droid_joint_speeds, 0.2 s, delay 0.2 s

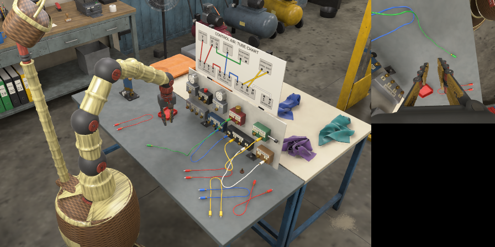R joints -1 3 31 93 5 50 -60, 575 28 195, 6 7 -100, -84 54 -1, 26. Torso joints 169. Base. Camera -584 -1046 1394, 61 50 -61, 62 -78 -2

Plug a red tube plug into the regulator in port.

[-0.50, 0.13, 0.06, -0.07, 0.02, -0.05, -0.82, 0.80, 0.000, 0.000, 0.000, 0.00]
